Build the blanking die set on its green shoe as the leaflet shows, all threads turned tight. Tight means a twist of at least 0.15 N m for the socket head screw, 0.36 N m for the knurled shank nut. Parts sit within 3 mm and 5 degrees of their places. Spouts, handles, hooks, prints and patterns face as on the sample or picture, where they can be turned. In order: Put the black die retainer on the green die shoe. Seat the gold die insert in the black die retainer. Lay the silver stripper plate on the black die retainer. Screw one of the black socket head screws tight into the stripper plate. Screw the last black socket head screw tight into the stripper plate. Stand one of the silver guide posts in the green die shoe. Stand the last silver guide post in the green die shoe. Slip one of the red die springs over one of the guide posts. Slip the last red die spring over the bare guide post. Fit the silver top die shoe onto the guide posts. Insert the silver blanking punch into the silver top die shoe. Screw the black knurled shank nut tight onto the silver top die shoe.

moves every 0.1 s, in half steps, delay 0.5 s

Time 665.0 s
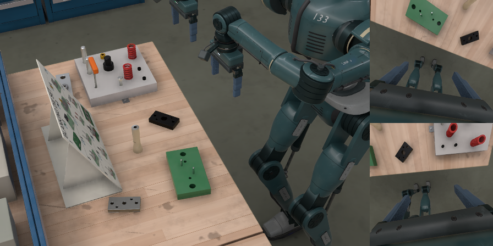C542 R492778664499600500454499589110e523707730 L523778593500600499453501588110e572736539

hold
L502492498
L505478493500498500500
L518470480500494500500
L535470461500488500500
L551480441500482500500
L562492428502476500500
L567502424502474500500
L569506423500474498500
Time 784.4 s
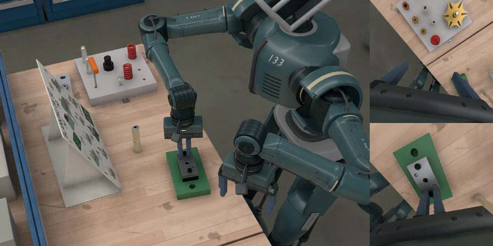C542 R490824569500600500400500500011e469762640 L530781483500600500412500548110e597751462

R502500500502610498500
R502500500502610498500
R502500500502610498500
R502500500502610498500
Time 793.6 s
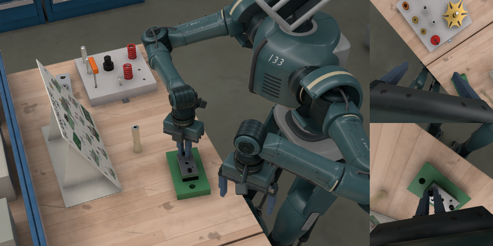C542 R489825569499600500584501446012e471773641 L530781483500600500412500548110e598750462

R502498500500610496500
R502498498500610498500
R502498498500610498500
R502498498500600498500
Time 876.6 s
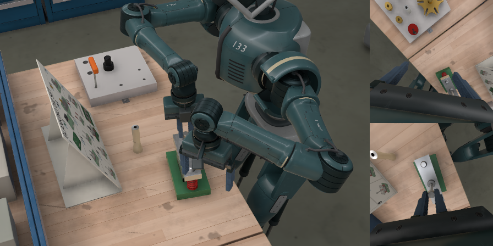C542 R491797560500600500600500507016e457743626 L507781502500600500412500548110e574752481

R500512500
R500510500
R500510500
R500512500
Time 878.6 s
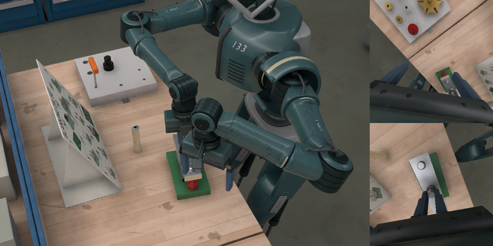C542 R491809560500600500600500507016e456749626 L507781502500600500412500548110e574752481

hold
hold
R500502500500500500514
R500500500
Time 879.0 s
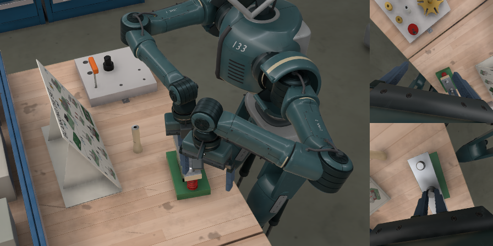C542 R491812560500600500600500507016e456750626 L507781502500600500412500548110e574752481

R500486500
R498470504
R488458521500498500500
R476454542500496500520
R462466568500492500500
R452484585500492500500
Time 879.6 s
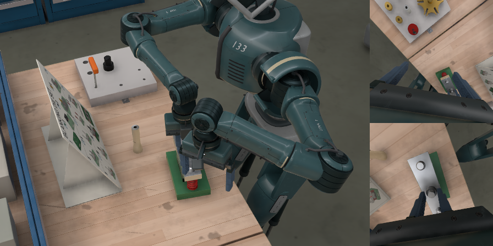C542 R491812560500600500600500507030e456750626 L507781502500600500412500548110e574752481

R448496593500492500500
R449502595500490500500
R448504593502490500500
R446504593502492500500
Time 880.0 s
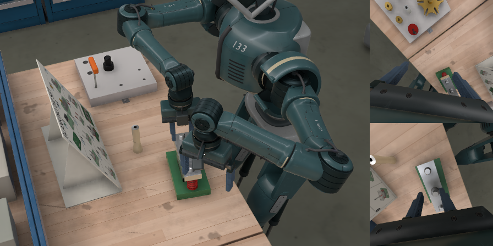C542 R488803566500600500600501509044e454746631 L507781502500600500412500548110e574752481

R446504593502492500500
R448504593502490500500
R448504593500490500500
R448502593500492500500
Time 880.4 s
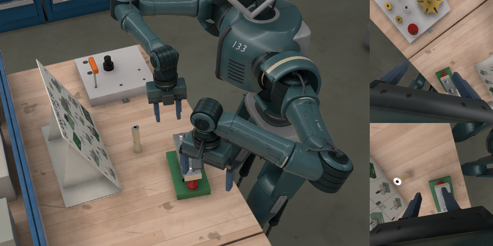C542 R477802586500600499599501516050e447746652 L507781502500600500412500548110e574752481

R446502593502492502500
R446504593502492502500e541502599
R448504593502490500500 Le500498500
R448502593500490500500
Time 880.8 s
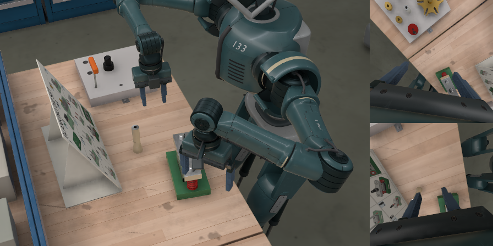C542 R466803607500600500597500523050e446748676 L507781502500600500412500548110e574752481

R446502593500492500500
R446504593502492500500
R446502591502490502500
R446502591500490502500
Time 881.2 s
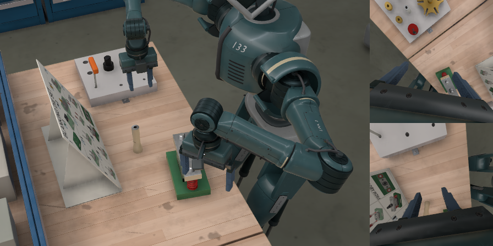C542 R454803627499600500596501529050e454750700 L507781502500600500412500548110e574752481

R448504593500490500500
R449504595502492500500
R446504593502492500500
R446504591500490502500
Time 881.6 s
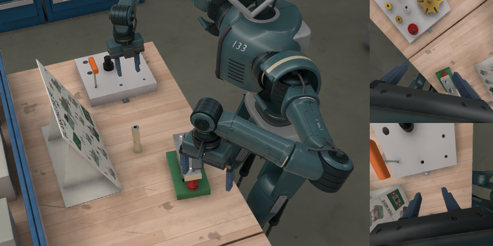C542 R443804647500600500594500535050e465751717 L507781502500600500412500548110e574752481

R453510583500490502500
R462516570
R474520545502496500500
R484522524
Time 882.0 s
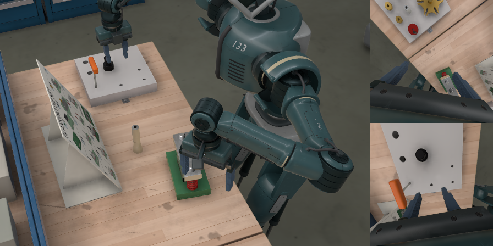C542 R432805668500600500591500541050e476754727 L507781502500600500412500548110e574752481

R493514509
R498504502
hold
hold
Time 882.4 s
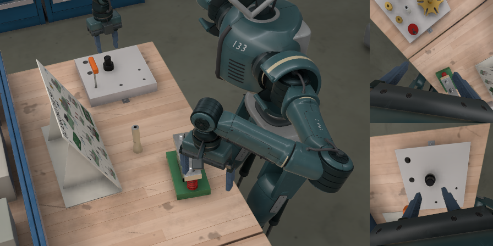C542 R423807685500600499589501546050e482755731 L507781502500600500412500548110e574752481

hold
R502512498
R502524498
R502536498
R500540498498498500500
R500540500
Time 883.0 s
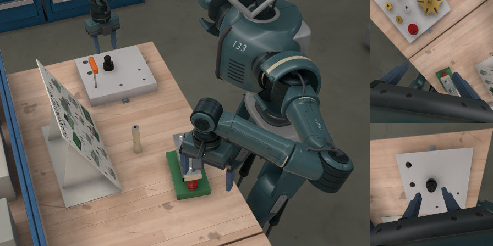C542 R422810686500600500588500547050e482755731 L507781502500600500412500548110e574752481

R500538500500500500500
R500538500
R500538500
R500532500
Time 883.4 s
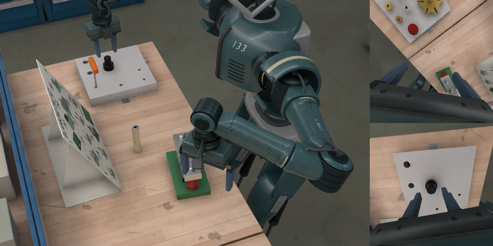C542 R422814686500600500588500547050e482756731 L507781502500600500412500548110e574752481

R500524500
R500512500
R502504500
hold
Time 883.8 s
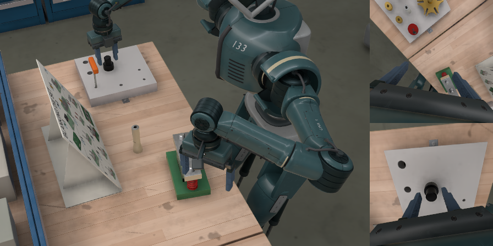C542 R422823686500600500588500547050e481757731 L507781502500600500412500548110e574752481

R500500500500500500495
hold
R500500498500500500495
hold
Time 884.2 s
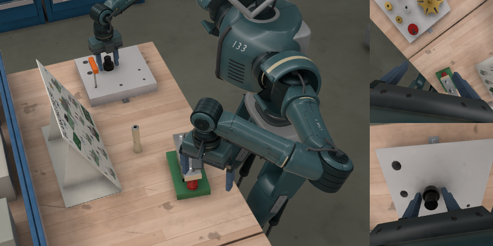C542 R422828686500600500588500547050e481758730 L507781502500600500412500548110e574752481

R500500500500500500495
hold
R500500502500500500495
hold
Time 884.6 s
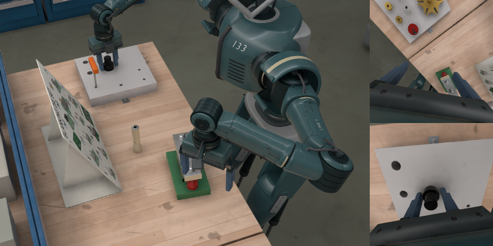C542 R422828686500600500588500547045e481758730 L507781502500600500412500548110e574752481

R500500500500500500495
hold
hold
R500484498500498500504
R503468494500496500500
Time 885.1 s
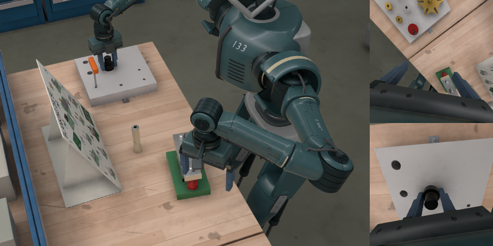C542 R422828686500600500588500547037e481758730 L507781502500600500412500548110e574752481

R514456475500484500500
R526452453500472500500
R536460432500458500500e485488491 Le500500502
R545474422500450500500
R548482415500446500500
R548486415500446498500
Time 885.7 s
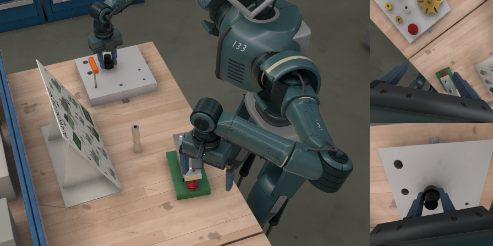C542 R422825685500600500588500548037e481758730 L507781502500600500412500548110e574752481

R548488415500446498500
R548488415500446500500
R548486415498446500500e456492458 Le500502500
R548486415498446500500e453490452
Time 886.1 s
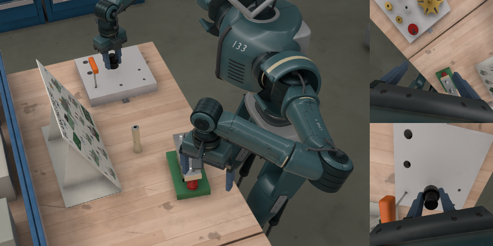C542 R429817672499600500570501571037e478756729 L507781502500600500412500548110e574752481

R548486415500446500500e451488444
R549486417500446500500
R549486417500446498500
R548486415498446498500
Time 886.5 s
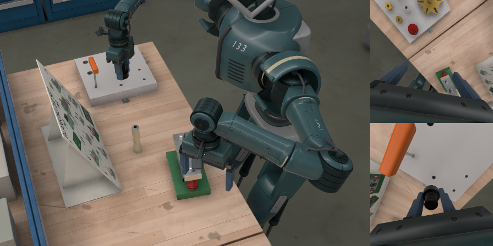C542 R440814654500600500536500593037e470756722 L507781502500600500412500548110e574752481

R548488415498448500500
R548486415500448500500
R548486415500446500500
R546486415498446500500
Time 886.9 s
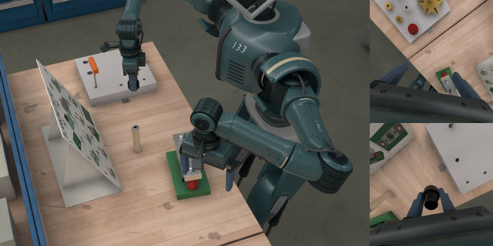C542 R450812636499600500496500600037e459753710 L507781502500600500412500548110e574753481

R546488415498446500500
R547488417500446500500e489490399
R549486417500446500500e497486398
R548486415498448500500e503488403
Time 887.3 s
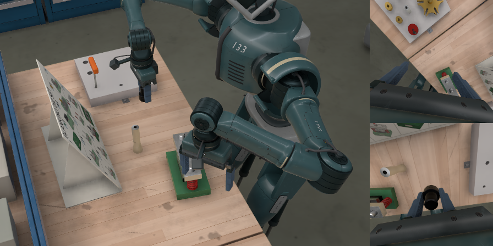C542 R460809617500600500457500590037e450752691 L507781502500600500412500548110e574753481

R548488415498448500500
R546486415498446500500
R546486415500446500500
R547488417500446500500
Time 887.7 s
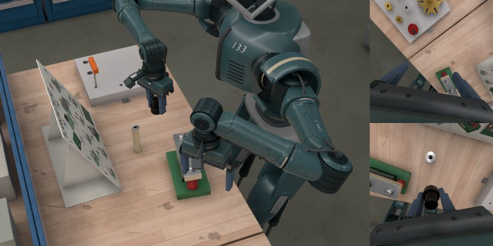C542 R470806599500600500425499566037e446751669 L507781502500600500412500548110e574752481

R543494424498452500500
R538502434498458500500
R526512455498470500500
R514518475498484500500
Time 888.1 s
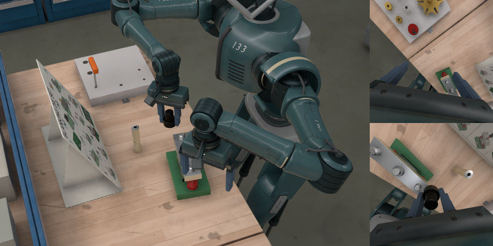C542 R481804580500600500405500531037e448749647 L507781502500600500412500548110e574752481

R503512490500494500500
R500502498500498500500
hold
hold
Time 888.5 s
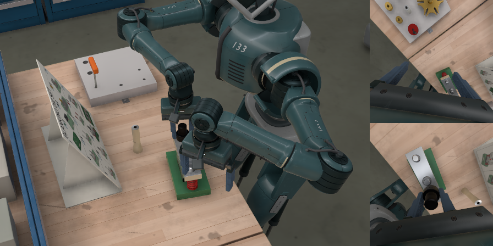C542 R490803564500600500400500495037e454749629 L507781502500600500412500548110e574752481

hold
R500502500
R498506500
R498510502
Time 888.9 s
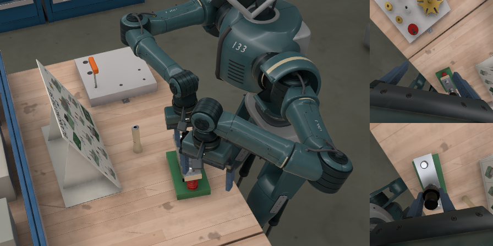C542 R492805560500600500401500487037e456751626 L507781502500600500412500548110e574752481

R498510502
R500510500
R500510500
R500510500
R500510500
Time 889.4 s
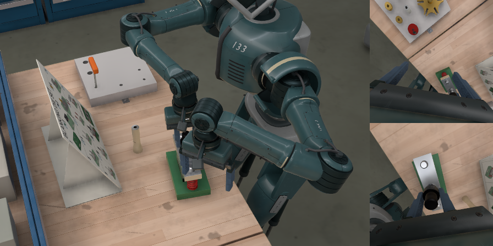C542 R491806560500600500401500487037e456751626 L507781502500600500412500548110e574752481

R500508500
R500510500
R500508500
hold
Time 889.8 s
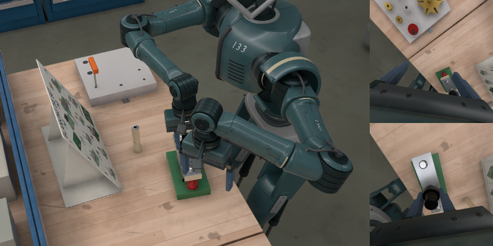C542 R491809561500600500401500487037e456752626 L507781502500600500412500548110e574752481

hold
R500504500500522500500
R500502500500558500500
R500502500500584498500
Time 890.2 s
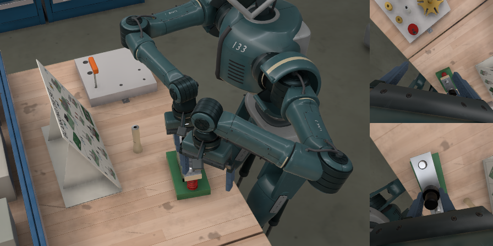C542 R491811561500600500401499487037e456754626 L507781502500600500412500548110e574752481

R500502500500594498500
R500502500500596500500
R500500500500594500500
R498500500500594498500
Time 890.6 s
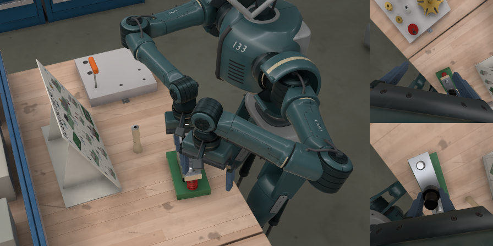C542 R491811561499600500400499499037e456754626 L507781502500600500412500548110e574752481

R498502500500594498500
R498502500500594500500
R498502502500596500500
R498500502500596498500
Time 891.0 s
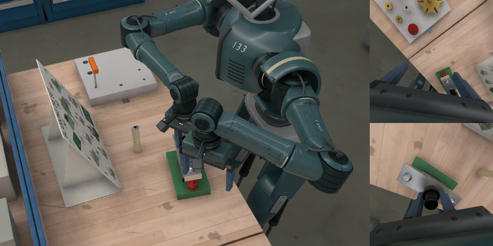C542 R491811560499600500428500569037e456753626 L507781502500600500412500548110e574752481

R498502502500594498500
R498502502500594500500
R498500502500594500500
R498500502500594500500
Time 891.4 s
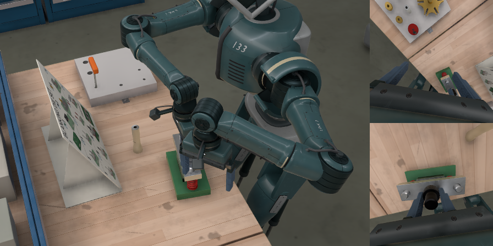C542 R491811560499600500480500598037e456753626 L507781502500600500412500548110e574752481

R498500504500594500500
R498502504500596500500
R498502504500596498500
R498502504500594498500
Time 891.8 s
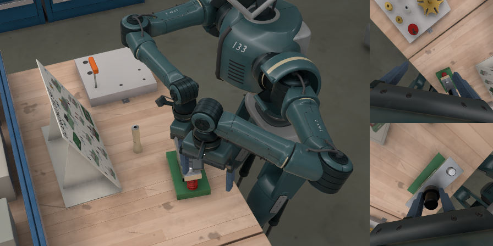C542 R491811560499600500548500588037e456752626 L507781502500600500412500548110e574752481

R500502504500594500500
R500502504500594500500
R500502504500594498500
R500502504500594498500
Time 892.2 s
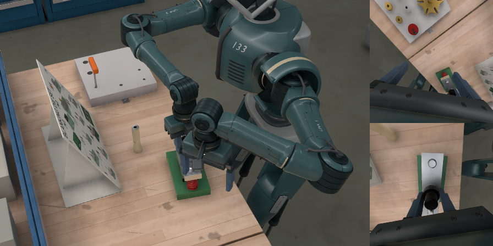C542 R491811560500600500596500527037e456751626 L507781502500600500412500548110e574752481

R500502504500594498500
R500500504500594498500
R502500504500594498500
R502502504500594498500
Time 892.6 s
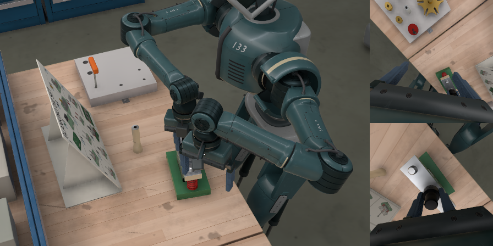C542 R491811560499600500591501459037e456750626 L507781502500600500412500548110e574752481

R502502504500594498500
R502502502500594498500
R502502502500594498500
R502502502500594498500
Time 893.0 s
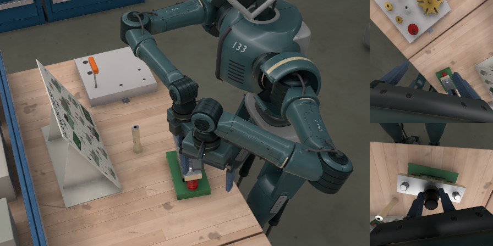C542 R491811560499600500551500414037e456749626 L507781502500600500412500548110e574752481

R502502502500594498500
R502500500498580498500
R502500500498544498500
hold
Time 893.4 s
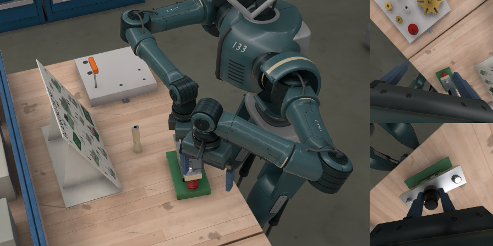C542 R491811560499600500484500401037e456748626 L507781502500600500412500548110e574752481

hold
R502502500500500498510
R502502500500500498508
hold
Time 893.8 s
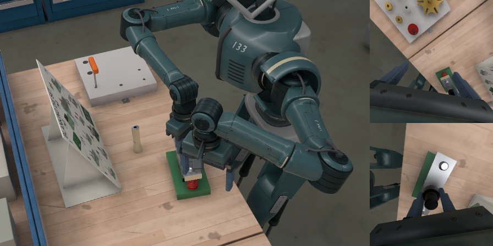C542 R491811561499600500430500429037e457747626 L507781502500600500412500548110e574752481

R500500500498500500500
hold
hold
R500498498500498500500
